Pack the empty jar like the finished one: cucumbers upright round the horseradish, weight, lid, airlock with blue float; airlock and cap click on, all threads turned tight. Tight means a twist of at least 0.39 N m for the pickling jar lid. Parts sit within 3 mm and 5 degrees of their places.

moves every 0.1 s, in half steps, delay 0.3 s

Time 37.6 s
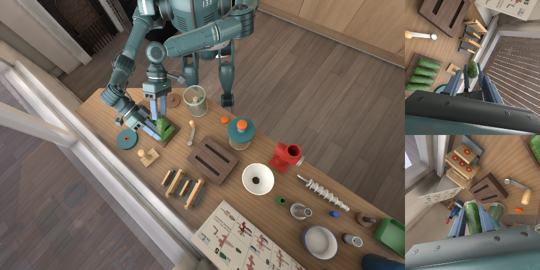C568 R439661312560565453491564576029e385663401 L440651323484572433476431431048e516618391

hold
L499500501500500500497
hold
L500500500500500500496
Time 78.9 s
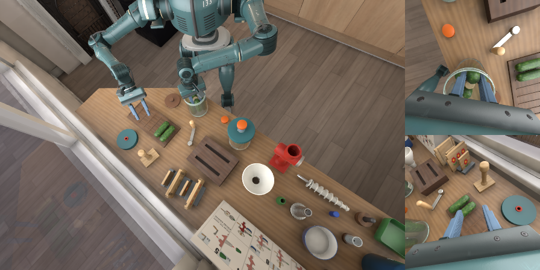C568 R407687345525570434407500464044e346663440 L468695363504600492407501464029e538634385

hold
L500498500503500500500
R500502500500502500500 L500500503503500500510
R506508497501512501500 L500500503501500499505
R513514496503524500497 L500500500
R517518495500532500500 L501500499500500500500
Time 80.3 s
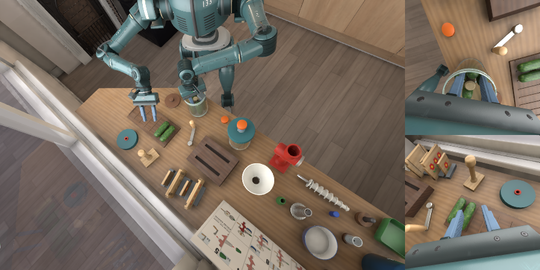C568 R413694343493571430401501511041e358671425 L468693363505600493407502464034e538632386

R518520496500538500500e545496454 L491432479493486513504
R517520498500538500500e542482454 L488440470490482515500
R517520498501536501500e543478456 L485450464488478520505
R516518499501532501500e540478461 L482456461485476522500
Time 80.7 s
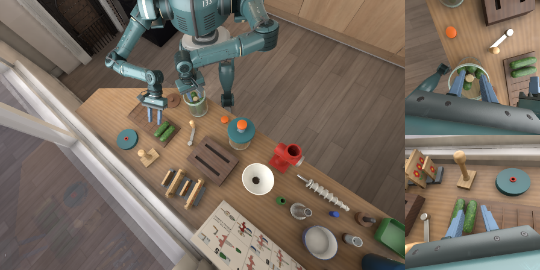C568 R417699342474572435407500537038e369674415 L467681362501600491408498460034e539627387

R513514499500526500500e533482471 L484458460485476522500
R507506499500514500500e519490485 L482456461485476522500
L483454459484476521505
R500500500500500500500 L484456460484476521500
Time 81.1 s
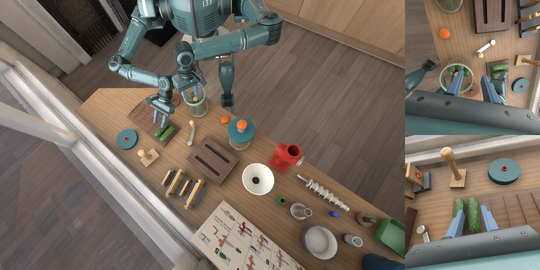C568 R420703341459572444420500559038e377670407 L464670354489598481417481447040e541624388

L484456460485476522500
L484454460485476522500
L484454460487476521505
L485454461487476521500
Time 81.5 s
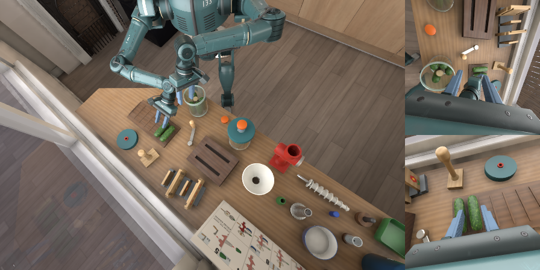C568 R421703341456572446422500563038e378669406 L461661345479592467433462437045e542621389

L487454460485474522500
L487454460485476522500
L485456461484476521504
L488462467487480518500
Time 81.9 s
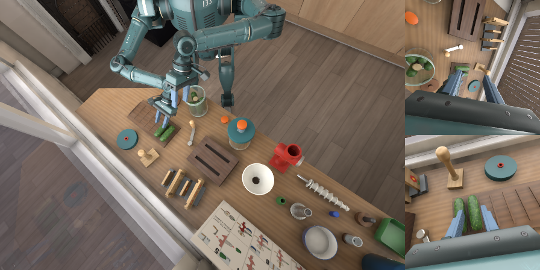C568 R421703341456572446422500563038e378669406 L457651337472584454452446431050e541619390

L491470476491484514500
L496482484494490508500
hold
hold
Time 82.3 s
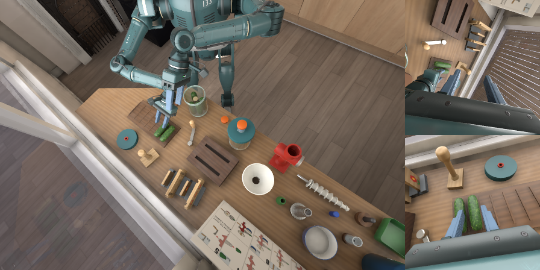C568 R421703341456572446422500563038e378669406 L455642329469575441472434430054e539617390

L500500500
R499502499500502500497
R490514493500508500500e503492494
R483526485500514500500e506486492
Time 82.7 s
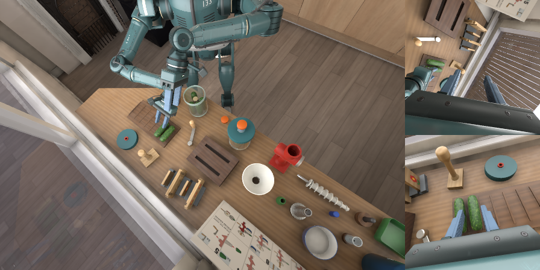C568 R421703341456572446422500563038e378669406 L454640328469573438476432431054e538617390

R482528481499514499500e506484492
R482524481499510499500e506484492
R485522487500506500500e499484496
R486518488e496486498
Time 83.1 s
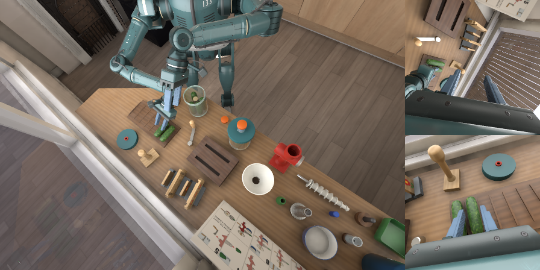C568 R418707338452572449427500569035e379667405 L454640328469573439476432431054e538617390

R488516490e497492500
R489512491e496494501
R489512491e496496501
R490512493
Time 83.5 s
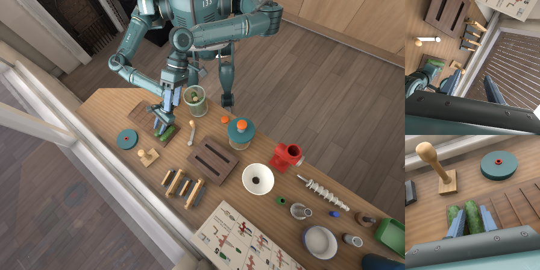C568 R415712336451572451429500571035e379664404 L454640328469573439476432431054e538617390

R494508497
R499504499
hold
R500500500500500500496
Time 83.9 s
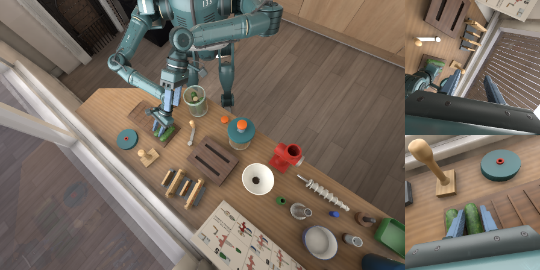C568 R413714334451572451429500571035e379664404 L454640328469573439476432431054e538617390

hold
R500500500500500500496
hold
R500500500500500500496
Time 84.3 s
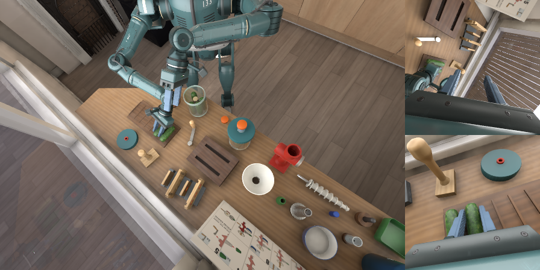C568 R413714334451572451429500571031e379664404 L454640328469573439476432431054e538617390

hold
R500500500500500500496
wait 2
R501478499
R501454499500500497500
R507438493502500490500
R512436489502500484500
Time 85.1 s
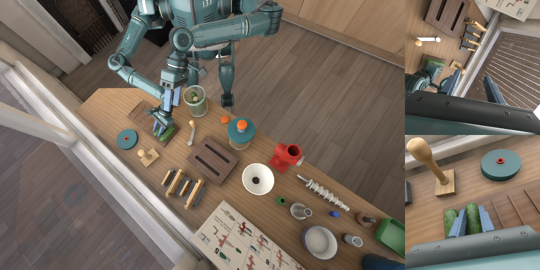C568 R413714334451572451429500571029e378664404 L454640328469573439476432431054e538617390

R519440482503500475500
R525448477504500466500
R527452474505502462500
R529454472504502460500
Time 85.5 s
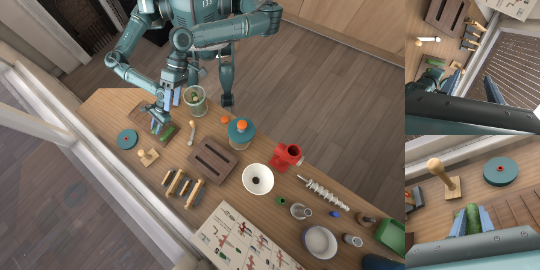C568 R415701332457576451429505570029e377658404 L454640328469573439476432431054e538617390

R530454474504500460500
R529456475504500463500
R529454472504500463500
R529454472505500462500
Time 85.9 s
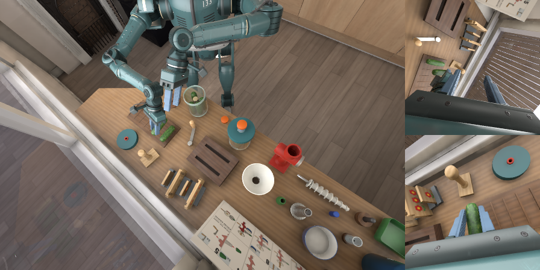C568 R421691327480587455433522571029e377655403 L454640328469573439476432431054e538617390

R530452474504500460500
R529452475502500462500 L499500501
R527450474504500463500 L481500507
R529450472505500462500 L463502510
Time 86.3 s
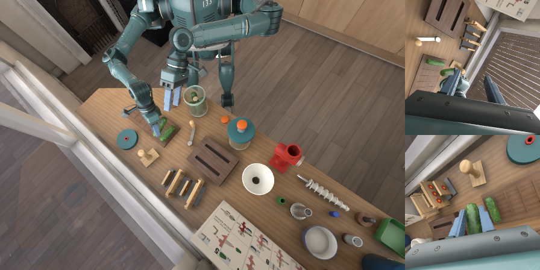C568 R427681322506591459441536572029e380653401 L454640328469573439476432431054e538617390

R527450474504502460500 L453510506e462494501
R526450475504502463500 L455520496
R526456478502500468500 L468526487
R520466481502500473500 L483524483
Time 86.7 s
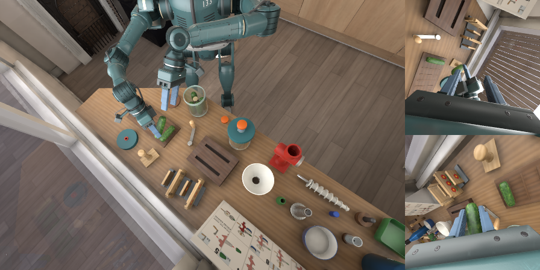C568 R434670316531587462453549574029e385651399 L449641329469573439476432431054e533616390

R512480489 L493516487
hold
R501498501500500500500
hold
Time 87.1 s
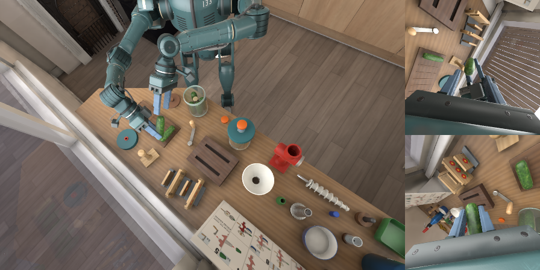C568 R438662312550579464465556575029e389649397 L443646326470573439476432431054e528618389

hold
L497510491500500500496
L495520483
L492526480501502501496
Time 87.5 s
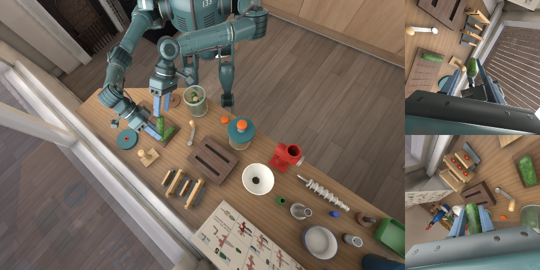C568 R439661312550579464465556575029e389649397 L443646326470573439476432431054e528618389

L492524480
L493520481499500501496
L495516486
L496510493500500500496
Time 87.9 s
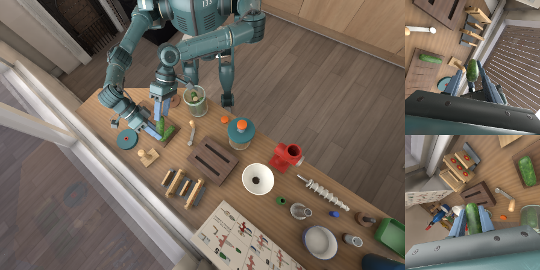C568 R439661312550579464465556575029e389649397 L442651322468573439476432431046e526622388

hold
L500500500
L500500500500500500496
hold
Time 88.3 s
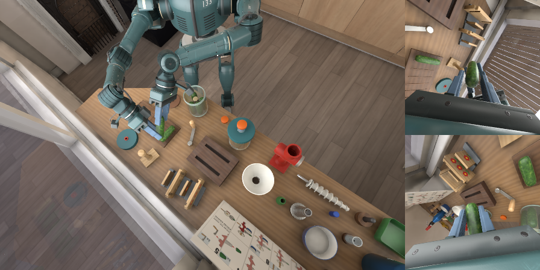C568 R439661312550579464465556575029e389649397 L441653320469573439476432431038e524623388

L500500500500500500496
hold
L500498500500500500496
hold
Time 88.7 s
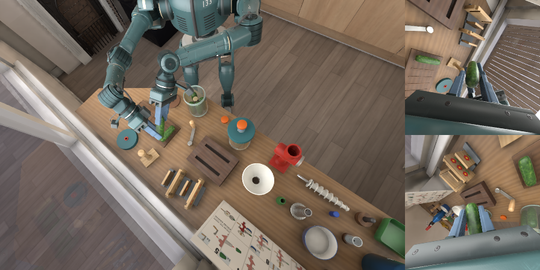C568 R439661312550579464465556575029e389649397 L441653320469573439476432431030e524623388

hold
hold
R500500500500500500515 L500500500500500500496
hold
hold
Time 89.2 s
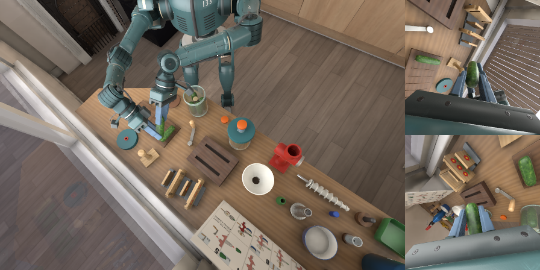C568 R439661312550579464465556575029e389649397 L441653320469573439476432431029e524623388

hold
R489496500
R472486499
R460484502496496504500 L503492509
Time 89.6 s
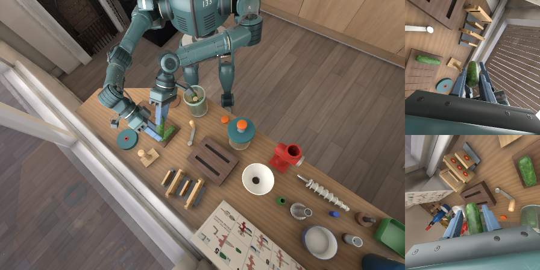C568 R439661312550579464465556575044e389649397 L441653320469573439476432431028e524623388

R464494506491488511500 L508482523
R473508509485482517500 L516482540509498497500
R484518512481478521500 L523496559520496495500
R490526512483476522500 L525512570528494492500
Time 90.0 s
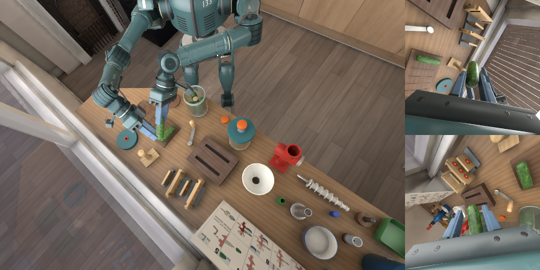C568 R433659312549579464462557573044e386647398 L441652321469573439476432431028e526622388

R493524513483476522500 L527524577533492491500
R493524513483476522500 L528530578536492491500
R494526514481476521500 L529530580537492490500
R493524513481476521500 L529530580538492488500
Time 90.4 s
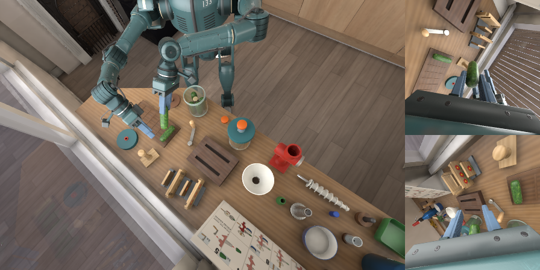C568 R429663314543581461443558558044e381650401 L446652334474582450476444421028e530619389

R493526513483476522500 L528530581537492490500
R493524513483478522500 L528530581537492490500
R494524511481478521500 L528528581537492490500
R493524513481476521500 L525524573536494491500
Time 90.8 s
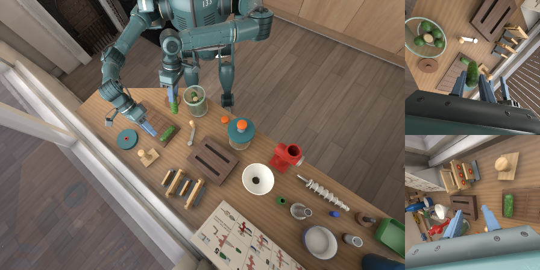C568 R428668317537582456425554538044e376654404 L452658351483594472478468408028e532620389

R493524513481476521500 L521520560528494492500
R493524513483478522500 L513512540518496496500
R494524511483476522500 L505504517
R494524511481476521500
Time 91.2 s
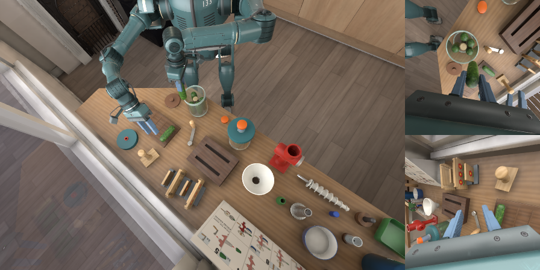C568 R426673320532581450412545517044e371657408 L458664367490599496482494402028e535623388

R493524513481476521500
R494522514483476522500
R494522511483478522500
R494522511481478521500
